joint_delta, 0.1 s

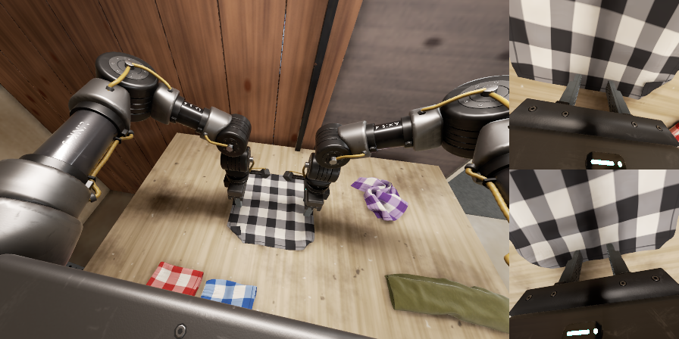R joints 95 10 -123 100 -58 0 87, 481 -103 849, 0 0 -100, 100 4 0, 45. L joints 94 15 -121 104 -60 -3 90, 473 131 849, 0 0 -100, -100 -4 0, 46. Torso joints 755. Base. Camera 126 14 1446, 63 12 -77, 18 -98 0

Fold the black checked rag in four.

R497500499499501497499500 L496499499499501497499500 B500500500
